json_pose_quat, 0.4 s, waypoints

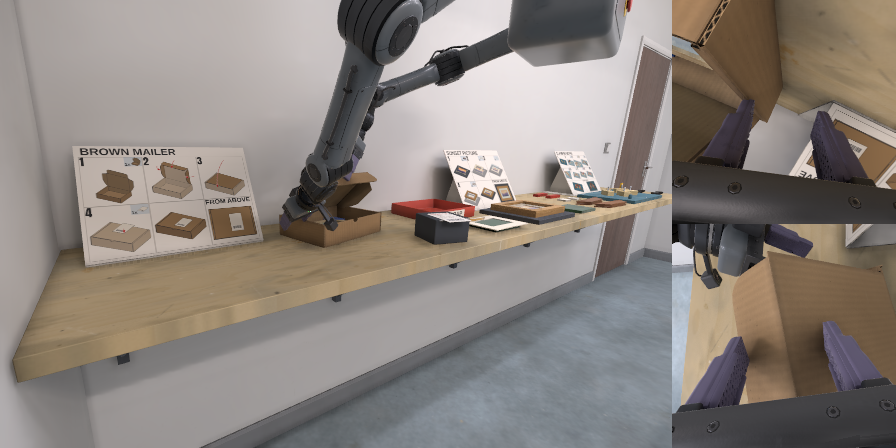R 493 202 1090, -6 58 -81, 99 -6 -12, 71. L 528 338 972, 75 -29 -59, 17 95 -26, 55. Base. Camera -161 943 1179, 64 -73 -23, -75 -66 2
{"right": {"position": [0.493, 0.202, 1.090], "rotation": [0.247, -0.705, -0.639, -0.183], "gripper": 0.071}, "left": {"position": [0.528, 0.338, 0.972], "rotation": [0.425, 0.022, 0.892, -0.154], "gripper": 0.055}, "base": [0.000, 0.000, 0.000]}

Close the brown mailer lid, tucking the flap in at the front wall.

{"right": {"position": [0.495, 0.200, 1.080], "rotation": [0.219, -0.691, -0.656, -0.210], "gripper": 0.062}, "left": {"position": [0.525, 0.338, 0.961], "rotation": [0.420, 0.024, 0.895, -0.146], "gripper": 0.054}}
